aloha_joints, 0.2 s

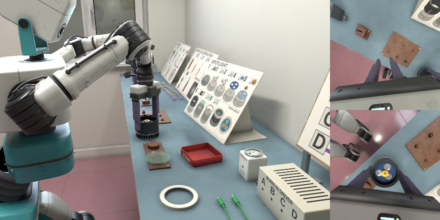R joints 120 -9 -119 75 -50 70 130, 436 82 834, 0 0 -100, 88 48 0, 95. L joints 113 56 -101 85 -78 100 -126, 493 362 912, 0 0 -100, 42 -91 0, 34. Torso joints 217. Base. Camera 103 -953 1243, 35 88 -31, 93 -38 -2
[1.980, 0.976, -1.755, 1.481, -1.358, 1.746, -2.203, 0.27, 2.092, -0.151, -2.080, 1.314, -0.874, 1.221, 2.265, 0.74, 0.217, 0.000, 0.000, 0.000]

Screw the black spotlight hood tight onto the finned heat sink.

[1.980, 0.975, -1.756, 1.478, -1.358, 1.746, -2.205, 0.27, 2.140, -0.185, -2.161, 1.317, -0.775, 1.162, 2.671, 0.65, 0.217, 0.000, 0.000, 0.000]
